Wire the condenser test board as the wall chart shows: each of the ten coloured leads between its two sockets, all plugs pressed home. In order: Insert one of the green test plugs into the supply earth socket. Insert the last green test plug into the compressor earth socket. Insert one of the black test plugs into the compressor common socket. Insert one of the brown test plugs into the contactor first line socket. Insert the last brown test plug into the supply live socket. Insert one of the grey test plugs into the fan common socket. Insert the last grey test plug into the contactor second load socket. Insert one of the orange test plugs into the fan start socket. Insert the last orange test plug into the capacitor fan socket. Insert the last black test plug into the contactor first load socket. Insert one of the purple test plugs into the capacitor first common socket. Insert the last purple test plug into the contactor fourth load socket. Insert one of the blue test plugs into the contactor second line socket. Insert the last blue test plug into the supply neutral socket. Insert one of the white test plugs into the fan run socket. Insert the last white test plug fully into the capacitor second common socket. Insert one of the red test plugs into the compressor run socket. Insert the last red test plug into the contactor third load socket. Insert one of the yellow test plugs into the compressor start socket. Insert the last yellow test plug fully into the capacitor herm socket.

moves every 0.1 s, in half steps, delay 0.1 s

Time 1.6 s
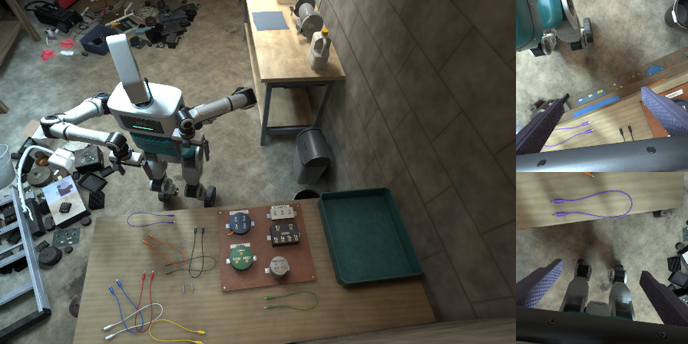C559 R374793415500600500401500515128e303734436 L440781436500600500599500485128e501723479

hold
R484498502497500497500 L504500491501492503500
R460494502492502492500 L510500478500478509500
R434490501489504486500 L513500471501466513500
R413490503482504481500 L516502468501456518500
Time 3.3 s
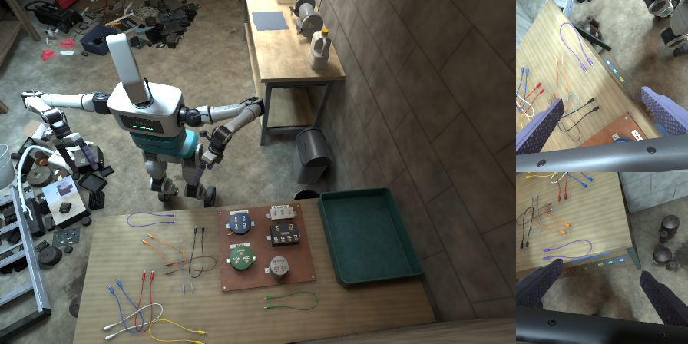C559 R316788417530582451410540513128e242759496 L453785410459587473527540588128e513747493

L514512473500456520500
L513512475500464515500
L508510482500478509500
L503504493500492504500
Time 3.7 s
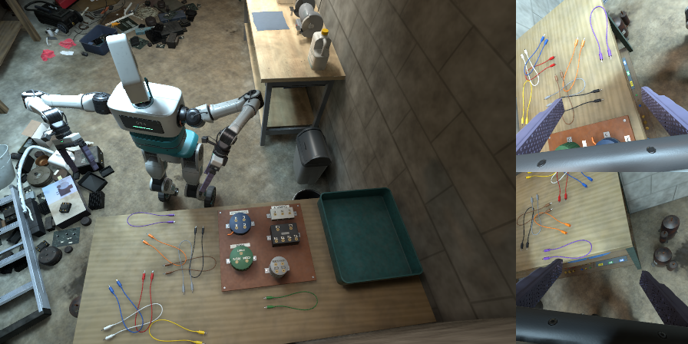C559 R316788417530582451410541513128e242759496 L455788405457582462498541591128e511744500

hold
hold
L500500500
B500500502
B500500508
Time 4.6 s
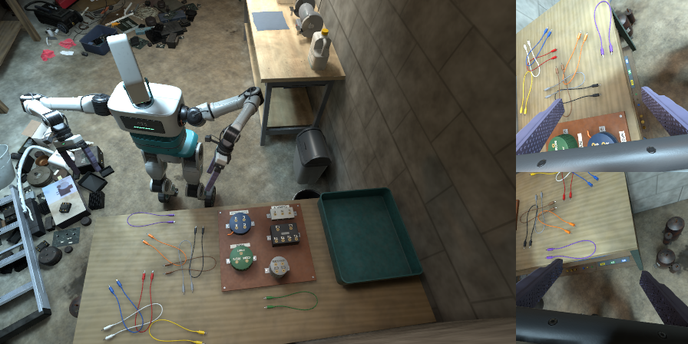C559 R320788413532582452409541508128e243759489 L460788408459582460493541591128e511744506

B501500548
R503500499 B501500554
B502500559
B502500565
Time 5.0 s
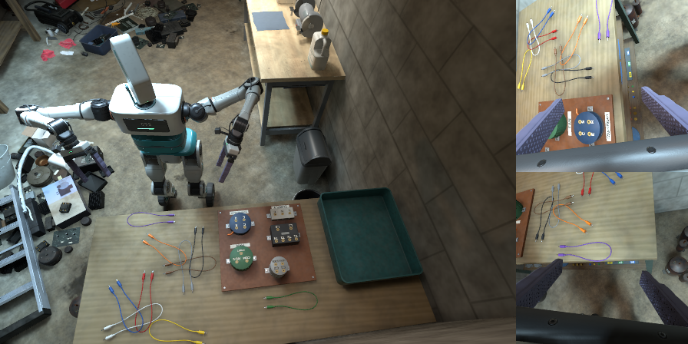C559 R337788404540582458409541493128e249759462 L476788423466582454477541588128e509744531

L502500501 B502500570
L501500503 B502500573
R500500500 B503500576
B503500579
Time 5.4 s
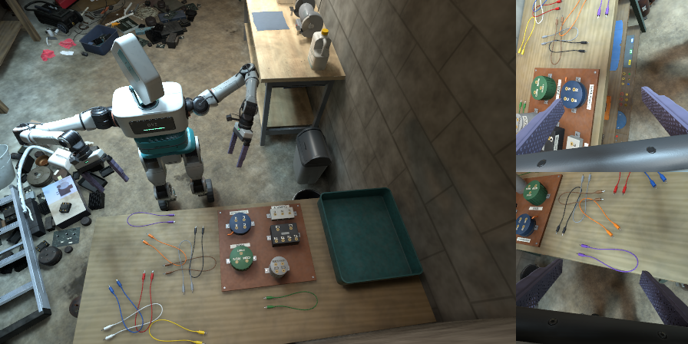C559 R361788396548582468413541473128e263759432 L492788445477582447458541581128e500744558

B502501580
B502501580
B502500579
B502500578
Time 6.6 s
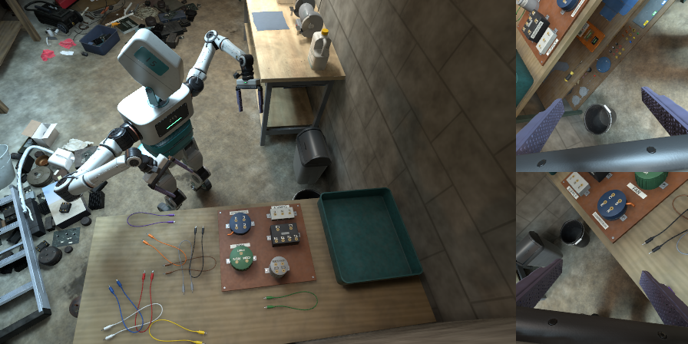C559 R433788404557582503446541426128e328759376 L508788523513582444418541540128e449744616

R498500499 B501500532
B501500525
B500500517
R498500499 L501500498 B500500508
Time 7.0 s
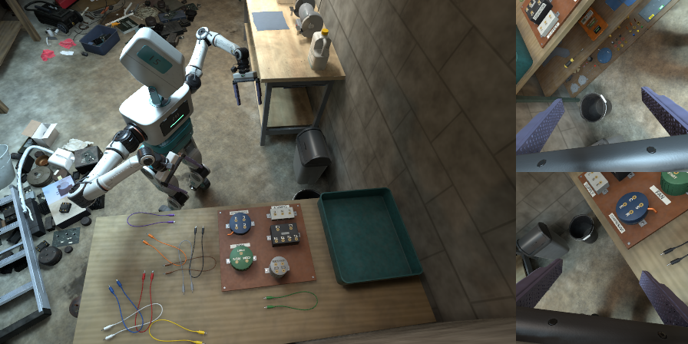C559 R443788410557582509454541421128e342759371 L506788535519582446414541531128e438744622

B502500503
B508500505
L501502498 B516500510
B523500515
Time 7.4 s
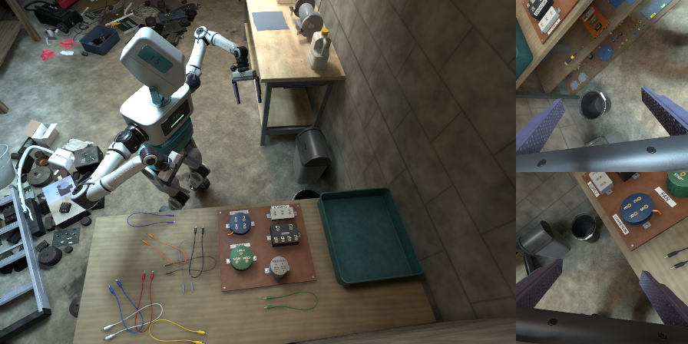C559 R447788410557582511457541420128e349759368 L507788537521582446413541529128e437744622

B530501520
L500500500 B538501525
B544501529
R504502500 B550502533
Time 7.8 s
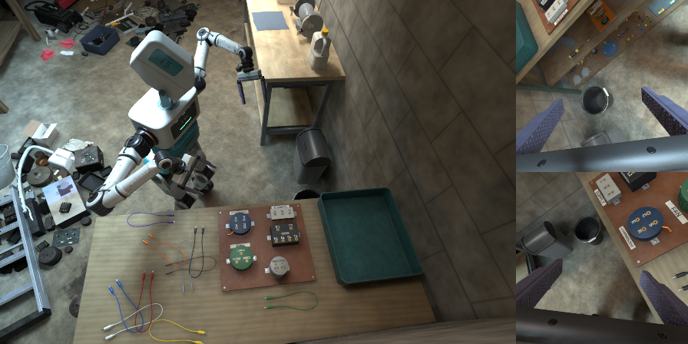C559 R463788408556582514461541417128e366759361 L515788538524582448412541524128e441744619

B554502537
B559502540
L501500503 B563502542
B565503543
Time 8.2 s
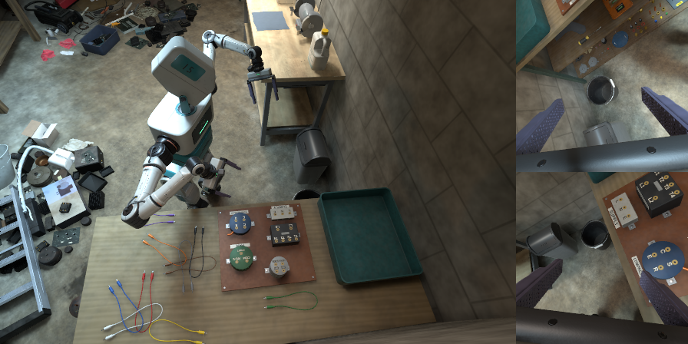C559 R500788407554582521472541413128e415759347 L534788543530582451410541512128e451744613

B567503545
B569503546
R502500501 B569503546
B569503546
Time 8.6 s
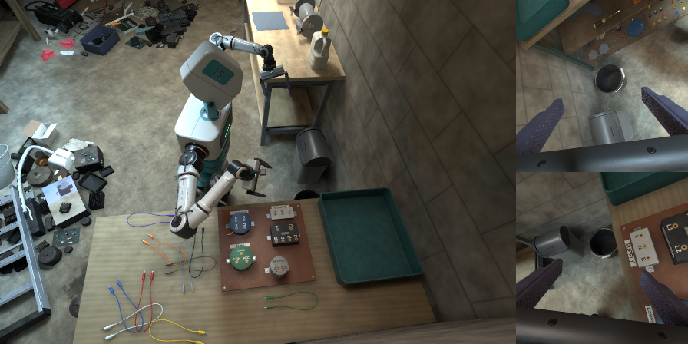C559 R535788411551582528483541410128e452759341 L552788550536582455409541501128e460744609

B567503545
B565503543
B562502541
B559502539
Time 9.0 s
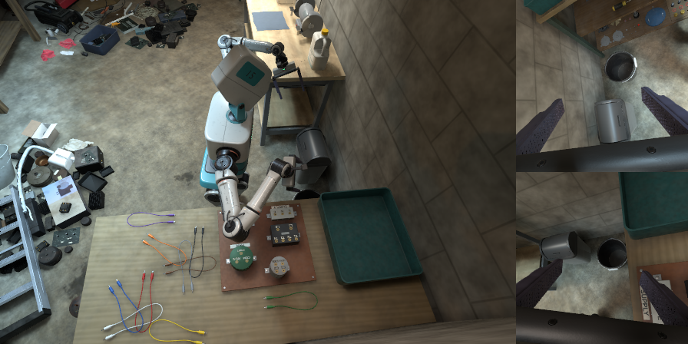C559 R578788421546582535497541409128e513759340 L574788562543582461410541487128e474744605

B554502536
B549501533
L498500499 B543501529
B536501524
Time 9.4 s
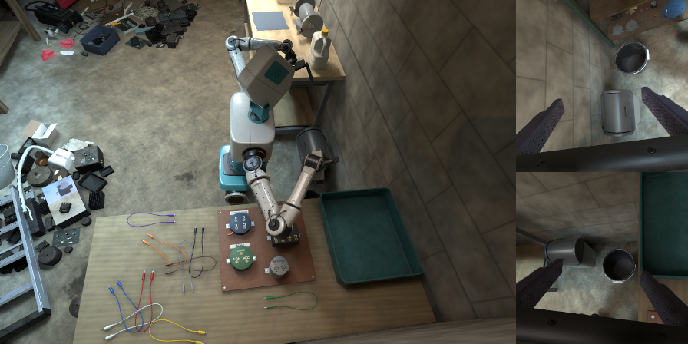C559 R604788431542582539506541409128e542759343 L586788571546582466411541478128e481744604

B529501520
R496498498 B522500515
L500500500 B515500510
B508500505
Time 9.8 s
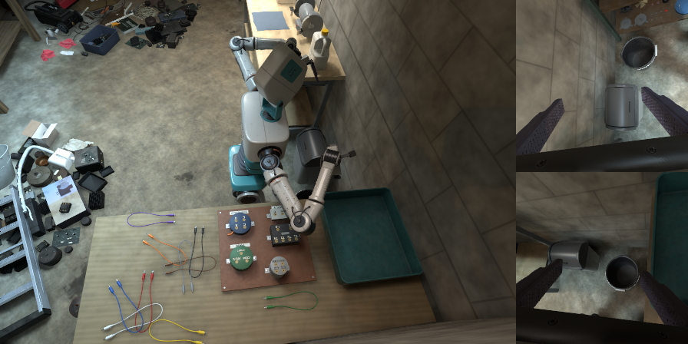C559 R620788439539582542512541409128e564759347 L594788577548582469413541472128e487744604

L498498499
hold
hold
hold
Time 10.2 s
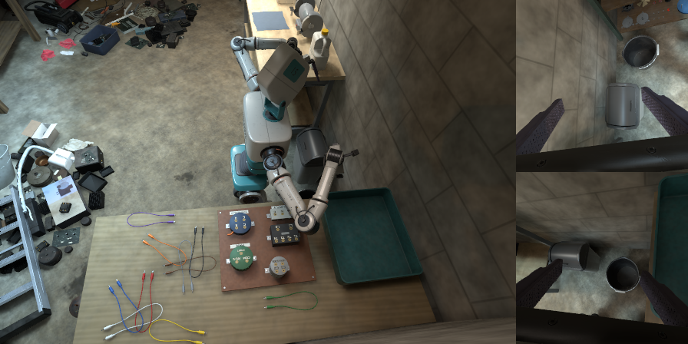C559 R622788440539582542513541410128e567759347 L595788578548582469413541472128e488744604

hold
hold
hold
B500500499
B500500495
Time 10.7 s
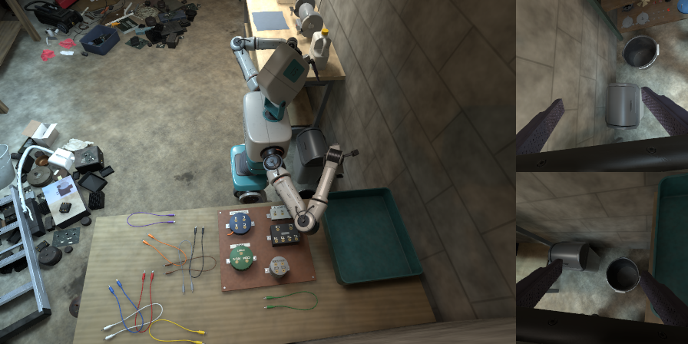C559 R622788440539582542513541410128e567759347 L595788578548582469413541472128e488744604

B500500489
B500500484
B500500479
B500500474
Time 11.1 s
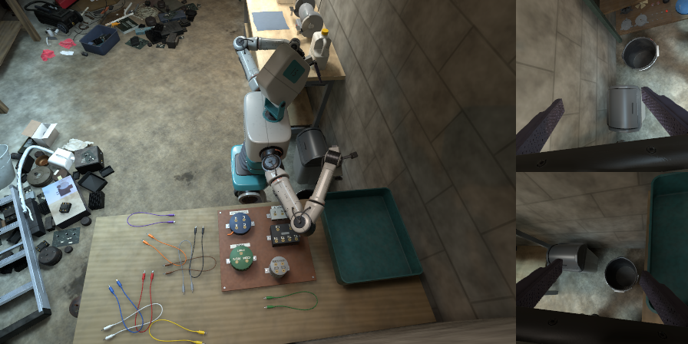C559 R621788436541582541509541409128e563759346 L598788575547582467412541475128e492744605

L501500498 B500500468
B500500463
R499500497 B500500459
B500500455
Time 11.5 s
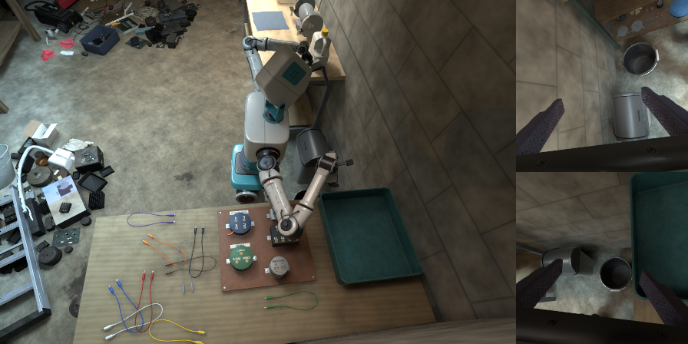C559 R616788425545582536500541409128e550759342 L608788565543582462410541484128e504744607

B500500451
B500500446
B500500442
L501500498 B500500438
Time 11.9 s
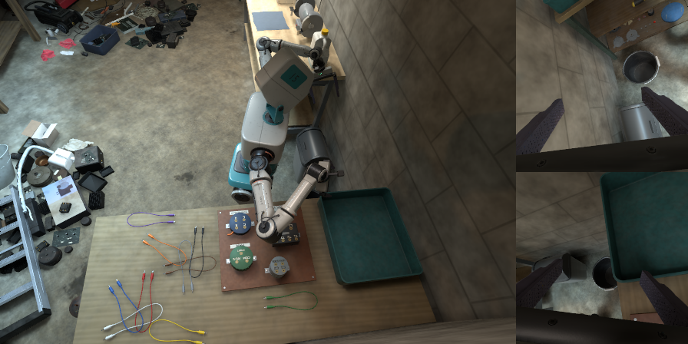C559 R605788408551582528483541410128e522759338 L623788547536582455409541501128e531744607

B500500435
B500500432
B500500429
B500500426
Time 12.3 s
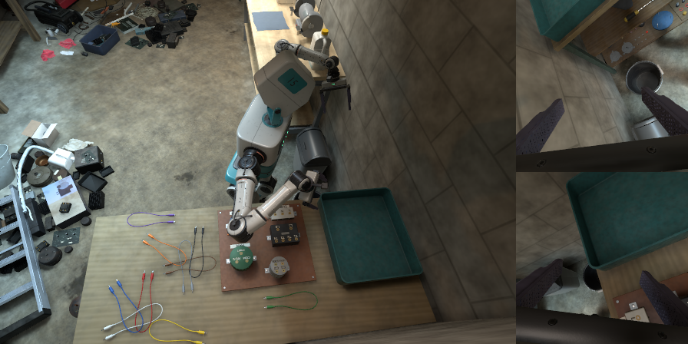C559 R591788393555582518467541415128e500759339 L634788526527582449410540518128e551744603

B500500424
B500500422
B500500420
R498500499 B500500419
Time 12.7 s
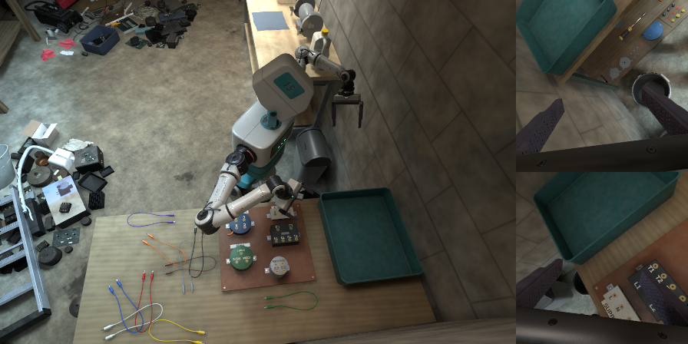C559 R569788378558582504448541425128e468759347 L642788497514582444417540539128e580744592

B500500418
B500500417
B500500416
B500500416
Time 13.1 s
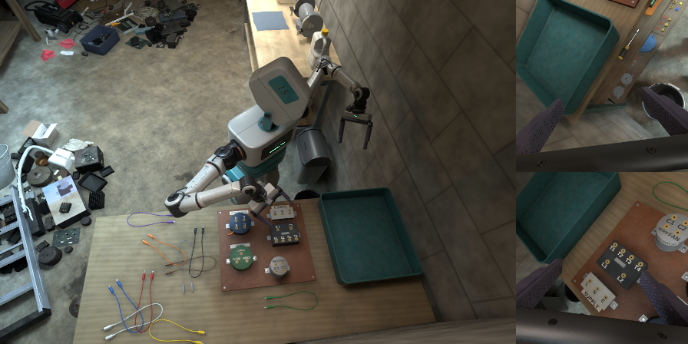C559 R541788368557582489430541441128e437759364 L643788464499582443430540559128e607744572

B500500417
B500500417
B500500418
B500500419
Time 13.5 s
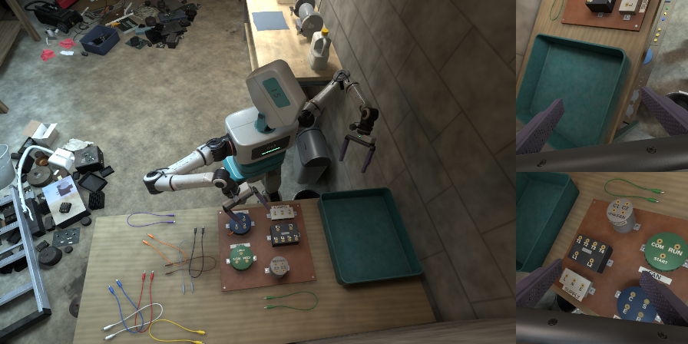C559 R509788365551582473416541464128e405759395 L634788428483582445450540576128e633744538

B500500421
B500500423
B500500425
B500500427
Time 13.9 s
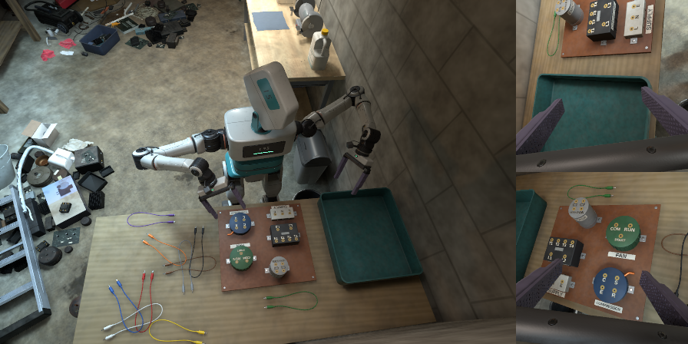C559 R485788370544582463410541482128e392759417 L621788404472582450467540585128e642744516

B500500430
B500500433
B500500437
B500500440
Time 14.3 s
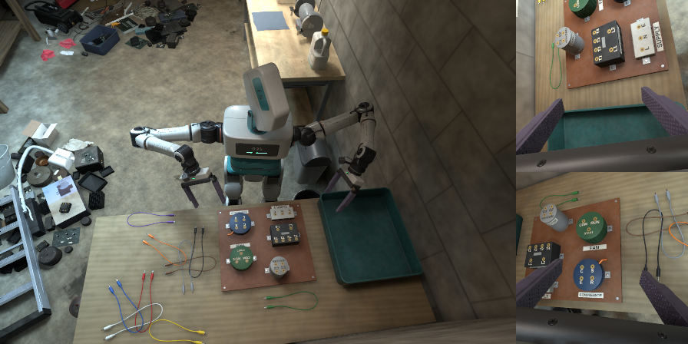C559 R463788379535582454409541502128e382759446 L603788383462582458486540590128e647744487

R503500499 B500500444
B500500448
B500500453
B500500457
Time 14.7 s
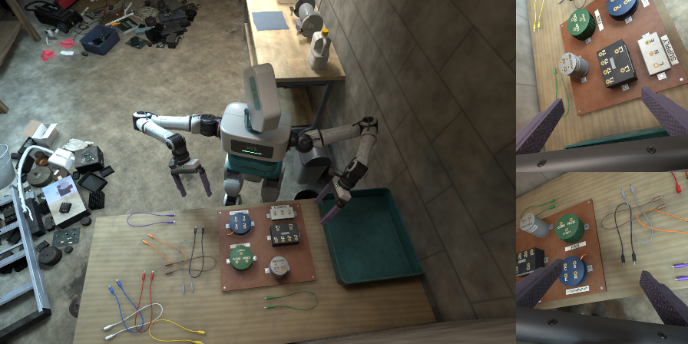C559 R447788389527582449410541518128e378759470 L586788370455582465502540591128e647744464

L502500501 B500500461
B500500466
B500500471
B500500476
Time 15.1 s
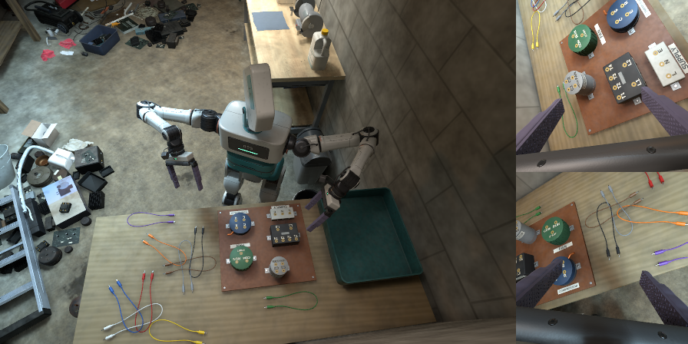C559 R437788399521582446413541529128e379759490 L572788362451582471513541590128e644744446

B500500481
B500500487
R501500498 L502500501 B500500492
hold
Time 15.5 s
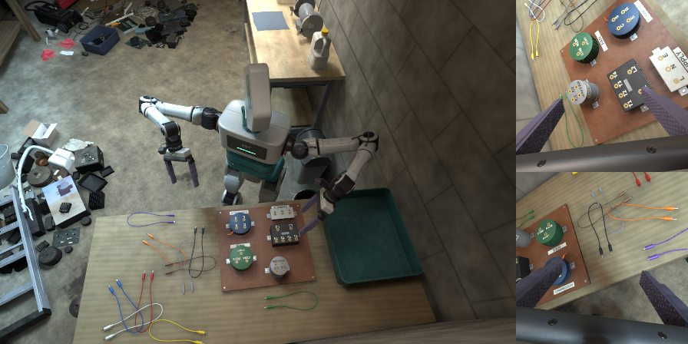C559 R434788402518582445415541533128e379759496 L567788360450582473517541590128e642744440

hold
hold
L494510475499498506460
L484520447501498512460
L479532425503496519460
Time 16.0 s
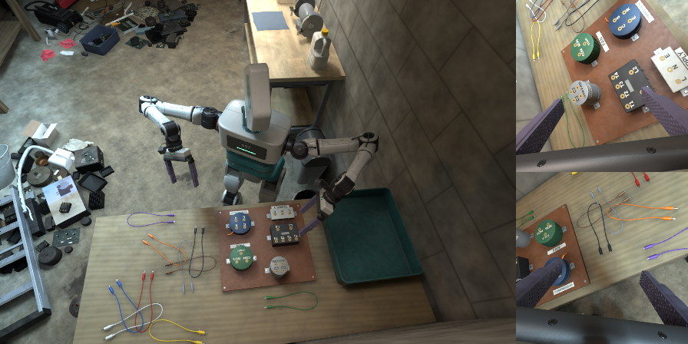C559 R434788403518582445415541533128e379759496 L567789358448581472516541590128e643745439

L476540412503492523500
L475542408504490526460
L476542406506490525460
L476542406507490523460
